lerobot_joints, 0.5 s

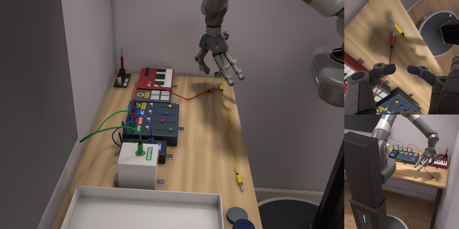R joints -12 56 -52 109 -107 -60 -22, 495 -238 912, -7 2 -100, -83 55 7, 27, tips 0 -26 158, 30 124 157, 0 24 160, -30 119 162. Torso joints 850. Base. Camera 436 1126 1564, 13 -83 -54, -98 -18 4
{"j1.pos": -12.4, "j2.pos": 55.9, "j3.pos": -52.4, "j4.pos": 109.0, "j5.pos": -107.3, "j6.pos": -59.7, "j7.pos": -21.6, "grip.pos": 18, "thumb_x.pos": 0.0, "thumb_y.pos": -26.1, "thumb_z.pos": 158.2, "index_x.pos": 30.3, "index_y.pos": 124.3, "index_z.pos": 157.2, "middle_x.pos": 0.0, "middle_y.pos": 23.9, "middle_z.pos": 160.2, "ring_x.pos": -30.3, "ring_y.pos": 118.6, "ring_z.pos": 162.2, "t1.pos": 850.3, "forward.pos": 0.0, "left.pos": 0.0, "turn_left.pos": 0.0}

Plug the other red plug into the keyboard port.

{"j1.pos": -2.4, "j2.pos": 63.7, "j3.pos": -47.6, "j4.pos": 102.2, "j5.pos": -101.9, "j6.pos": -57.7, "j7.pos": -22.0, "grip.pos": 17, "thumb_x.pos": 0.0, "thumb_y.pos": -26.6, "thumb_z.pos": 157.9, "index_x.pos": 30.3, "index_y.pos": 124.2, "index_z.pos": 157.3, "middle_x.pos": 0.0, "middle_y.pos": 23.8, "middle_z.pos": 160.3, "ring_x.pos": -30.3, "ring_y.pos": 124.2, "ring_z.pos": 156.6, "t1.pos": 850.4, "forward.pos": -0.1, "left.pos": 0.0, "turn_left.pos": 0.0}
